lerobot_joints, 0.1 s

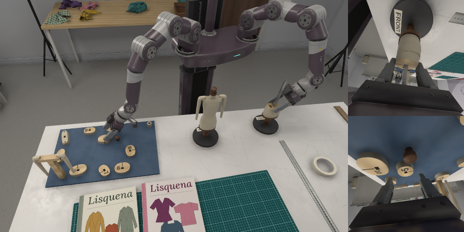R joints 63 61 34 67 51 -29 -20, 229 -702 61, -8 -67 -74, 99 -13 0, 68. L joints 14 54 17 86 -134 -56 24, 442 145 158, -16 -65 -75, 97 -24 1, 55. Torso joints 874. Base. Camera 1032 -646 975, -63 25 -73, 36 93 1
{"right_j1.pos": 62.8, "right_j2.pos": 61.0, "right_j3.pos": 34.4, "right_j4.pos": 66.9, "right_j5.pos": 51.1, "right_j6.pos": -29.0, "right_j7.pos": -20.1, "right_grip.pos": 72, "left_j1.pos": 13.8, "left_j2.pos": 53.9, "left_j3.pos": 17.1, "left_j4.pos": 85.9, "left_j5.pos": -134.1, "left_j6.pos": -55.5, "left_j7.pos": 24.3, "left_grip.pos": 58, "t1.pos": 874.5, "forward.pos": 0.0, "left.pos": 0.0, "turn_left.pos": 0.0}

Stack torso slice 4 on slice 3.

{"right_j1.pos": 62.7, "right_j2.pos": 62.8, "right_j3.pos": 33.1, "right_j4.pos": 65.9, "right_j5.pos": 53.0, "right_j6.pos": -28.8, "right_j7.pos": -21.5, "right_grip.pos": 72, "left_j1.pos": 13.5, "left_j2.pos": 54.0, "left_j3.pos": 17.2, "left_j4.pos": 85.9, "left_j5.pos": -133.9, "left_j6.pos": -55.3, "left_j7.pos": 24.3, "left_grip.pos": 73, "t1.pos": 874.2, "forward.pos": -0.1, "left.pos": 0.0, "turn_left.pos": 0.0}
